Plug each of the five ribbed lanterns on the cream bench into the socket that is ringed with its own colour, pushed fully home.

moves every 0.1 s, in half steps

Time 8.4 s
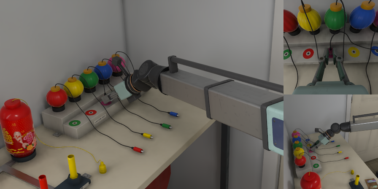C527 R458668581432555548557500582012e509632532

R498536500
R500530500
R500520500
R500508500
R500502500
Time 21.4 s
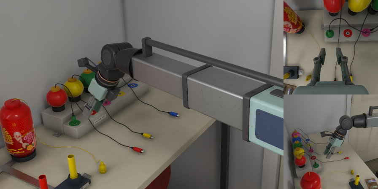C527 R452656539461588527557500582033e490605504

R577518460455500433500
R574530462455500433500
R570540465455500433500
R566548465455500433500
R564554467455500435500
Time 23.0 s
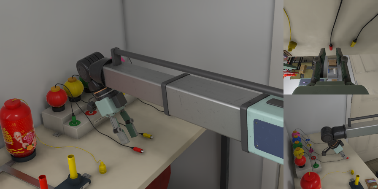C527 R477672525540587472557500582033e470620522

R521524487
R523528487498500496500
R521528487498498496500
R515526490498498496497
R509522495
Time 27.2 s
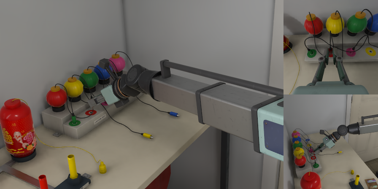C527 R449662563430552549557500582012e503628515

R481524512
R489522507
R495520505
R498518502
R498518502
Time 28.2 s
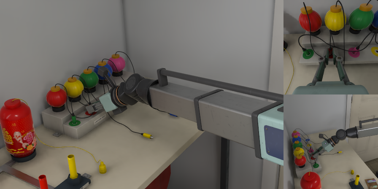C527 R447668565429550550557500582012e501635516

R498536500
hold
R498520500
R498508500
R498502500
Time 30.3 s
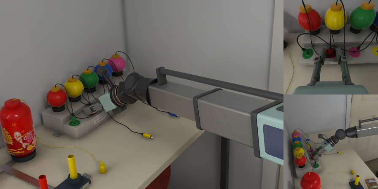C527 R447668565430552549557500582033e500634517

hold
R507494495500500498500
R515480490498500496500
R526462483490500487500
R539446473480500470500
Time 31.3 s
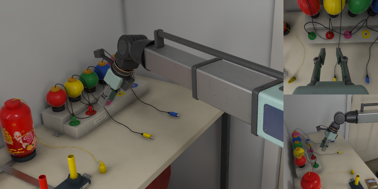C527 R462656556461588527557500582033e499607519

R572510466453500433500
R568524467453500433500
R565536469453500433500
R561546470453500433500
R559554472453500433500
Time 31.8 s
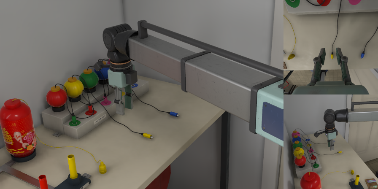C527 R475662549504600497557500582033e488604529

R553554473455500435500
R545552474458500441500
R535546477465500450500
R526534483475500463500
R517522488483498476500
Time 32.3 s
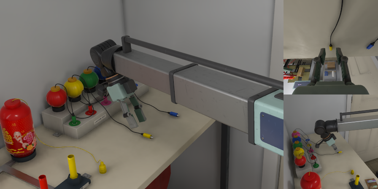C527 R483671545538589474557500582033e477617539

hold
hold
hold
R500502500500500500500
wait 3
R505508495500500500497
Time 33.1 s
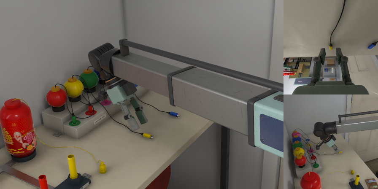C527 R484672544542586472556500583033e475620540

R513514492500500498495
R519524488498500498500
R523528487498500496497
R519530488
R515526490
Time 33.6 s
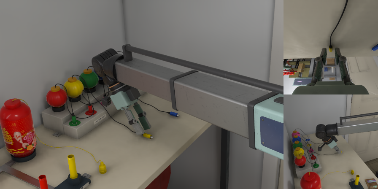C527 R487676542543585471556500583026e477625539

R509520493498500498500
R506516497
hold
hold
R500504500500500500475
hold
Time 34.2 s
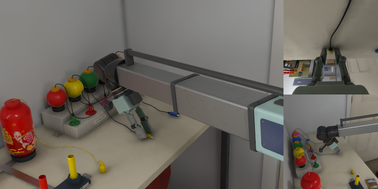C527 R489679541544585470556500583026e478627538

hold
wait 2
R500504498
hold
hold
R498488502
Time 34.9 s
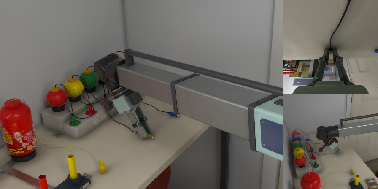C527 R489679542544585470556500583012e478627538

R499470508502500504500
R497442527512500517500
R498424547522502531500
R496418565532502544500
R496426575537500554500
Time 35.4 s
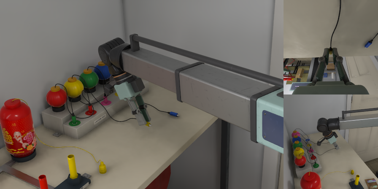C527 R488668548532592478557500582012e484614539

R493436584540500557500
R489444588540500559500
R486454593540500559500
R482460595542500559500
R478468596542500559500
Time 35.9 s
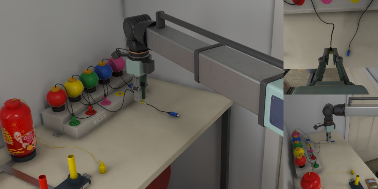C527 R486657565493600505557500582012e502601541

R472474594542500559500
R466482595542500559500
R460490594542500561500
R456500592542502561500
R451508589542502559500
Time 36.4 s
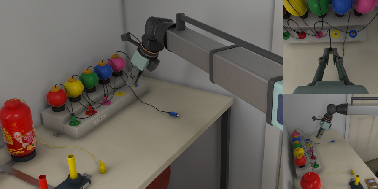C527 R480654582458586529556500583012e516606544

R448518577539502555500
R450526565535502550500
R459528544527500539500
R473526528520500528500
R485518512
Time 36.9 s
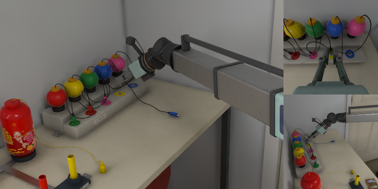C527 R470658596432556547557500582012e519623547

hold
hold
hold
R500502500
hold
R500508500
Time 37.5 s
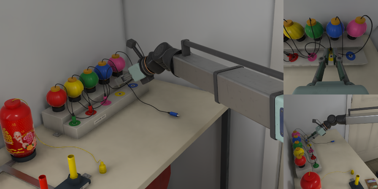C527 R469659597430553548557500582012e519626547

R500518502
R500530502
R500534502
R500532500
R500526500
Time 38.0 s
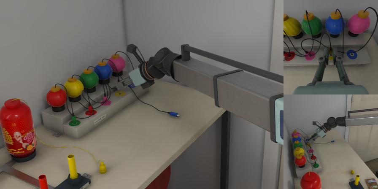C527 R469664597430553548557500582012e519630547

R500522498
R500522500
R498524500
R498530500
R498534500
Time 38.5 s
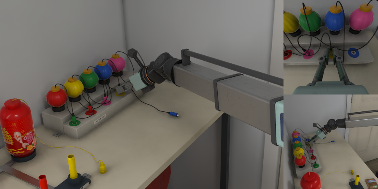C527 R469667597430552549557500582012e519634547

R498534500
R498532500
hold
R498526500
R498514500495500495500
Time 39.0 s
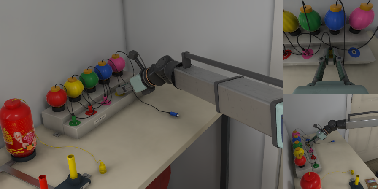C527 R469668597429550550557500582012e519636547

R498506500
R498500500
R498498500
hold
hold
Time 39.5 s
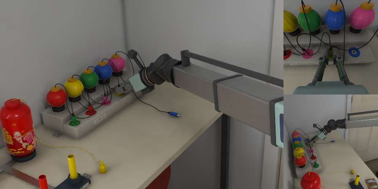C527 R469668597430552549557500582012e519634547

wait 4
R498498500
hold
hold
R500498500500500500521
hold
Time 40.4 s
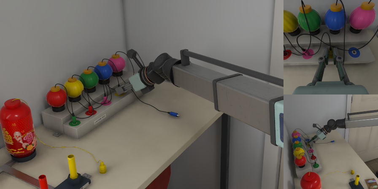C527 R469668597431553549557500582020e519633547

R500500500
hold
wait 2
R502502498
hold
R507494495
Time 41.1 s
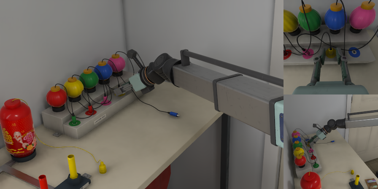C527 R469668597431553549557500582033e519634547

R515478490498500498500
R526460483490500487500
R539446473478498471500
R550444467468498452500
R560448464460500441500
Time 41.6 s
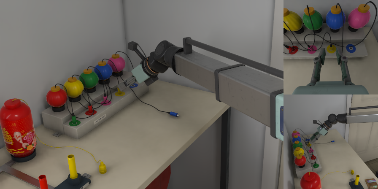C527 R474661593437565543556500583033e520621546

R568462463457502435500
R572476464455502433500
R574494464453502432500
R572510466453500432500
R569526469453500432500
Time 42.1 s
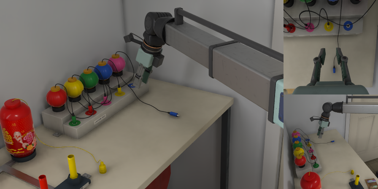C527 R488656586475595518557500582033e513602553

R565538471453500432500
R561548472453500432500
R557554472453500432500
R553554471453500435500
R545552474458500441500
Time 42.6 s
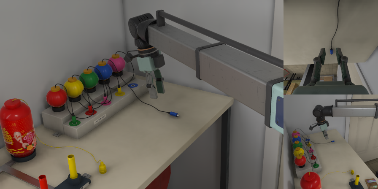C527 R501665580520597487557499582033e500609565

R537546477463500450500
R526536483473500463500
R517524490483500476500
R507512495
hold
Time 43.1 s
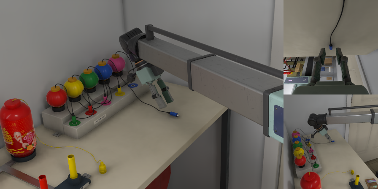C527 R506672577543585470557500582033e493621571

hold
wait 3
R502502500
hold
hold
R507508495498500498497
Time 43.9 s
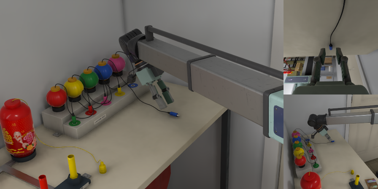C527 R506672576544585470557500582033e493622571

R513514492498500498495
R519522488
R521528487498498496500
R519528488
R515528490498500496497
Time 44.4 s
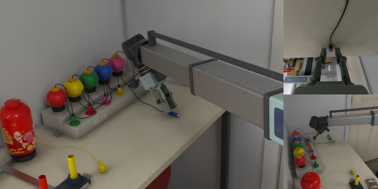C527 R510676574545584469556500583028e495626570

R511520493
R507516495
hold
hold
R500506500500500500490
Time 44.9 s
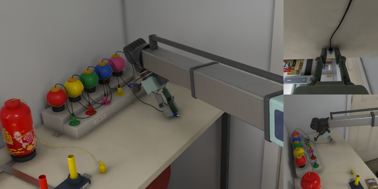C527 R511679573546583468557500582025e496628569

R500506500500500500490
R500506500500500500485
hold
hold
hold
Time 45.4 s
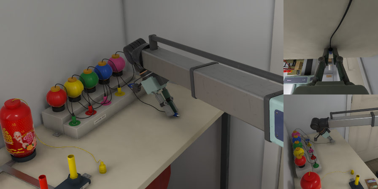C527 R511679573546583468557500582012e496629569

hold
hold
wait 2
R498488502
R495468509503500506500
R489438522515500520500
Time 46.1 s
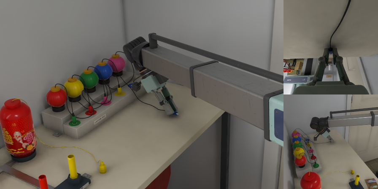C527 R510676574545584469557500582012e496627570

R484416534527500539500
R476412549537500554500
R470418560542500563500
R460430568545500565500
R455440572547500567500
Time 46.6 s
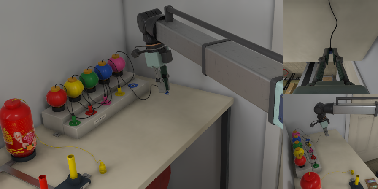C527 R505660585510599493557500582012e508605566

R451452577547500567500
R446462578547500568500
R442474580547500568500
R438484579547502568500
R433496577547502568500
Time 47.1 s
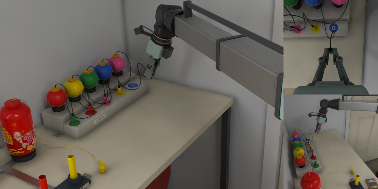C527 R493654600465590524557500582012e522601564

R431506574547502567500
R434518565544500563500
R440526554539500555500
R457530540530502545500
R471526526522502531500
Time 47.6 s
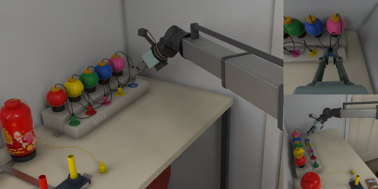C527 R482657611436563544557500582012e527619563

R486518514
hold
hold
hold
hold
R498512500
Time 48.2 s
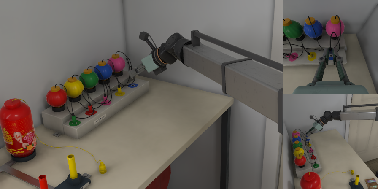C527 R481659613432556548557500582012e528624562

R498524500
R498532500
R500534500
R500530500
R500524500
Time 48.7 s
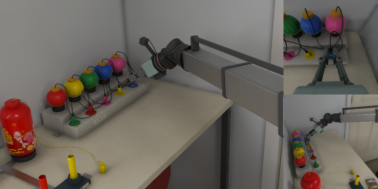C527 R480664613432556547557500582012e528629563

R500522500
R500522500
R500526500
R500532500
R500536500
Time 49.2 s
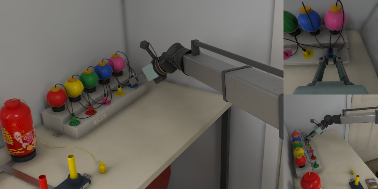C527 R480667613431555548557500582012e528633563

R500538500
R498532500
hold
R498520500
R498510500
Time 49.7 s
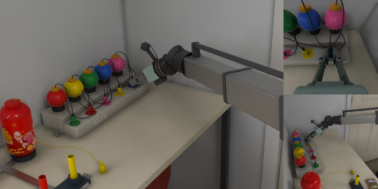C527 R480668613431553549558500582012e528634562

R498504500
R498500500
R498498500
hold
hold
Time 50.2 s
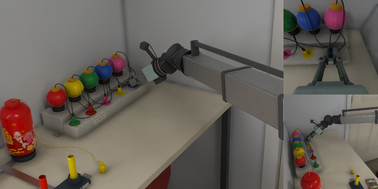C527 R480668613432556548557500582012e528632563

hold
hold
R500500500500500500521
hold
hold
hold
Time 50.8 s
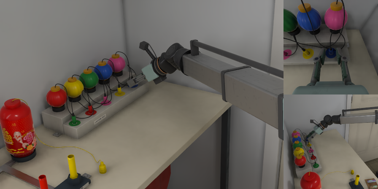C527 R480668613432556548557500582033e527632563

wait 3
R502502500
R502502498
hold
R505496495
R511486493
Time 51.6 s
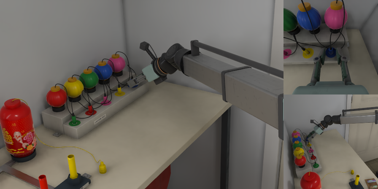C527 R481668613432556548557500582033e528632562

R522466485498500498500
R539446473498500496500
R556432463495500495515
R572430450495500495500
R578440446495500495540
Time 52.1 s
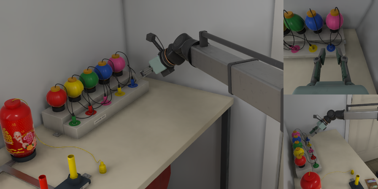C527 R489658607433558546557500582033e535622557

R578454446495500495540
R567470453497500494540
R552484465498500496526
R531490478
hold
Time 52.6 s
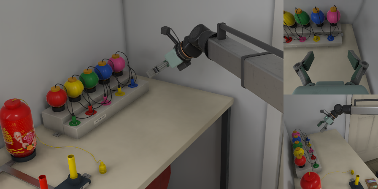C527 R501652598435561545557500582096e545615549

hold
R502500500
hold
hold
hold
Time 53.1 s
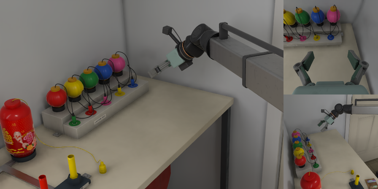C527 R502651598435561545557500582096e546615548

hold
hold
hold
hold
hold
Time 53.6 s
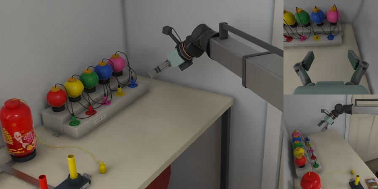C527 R502651598435561545557500582096e546615548

done
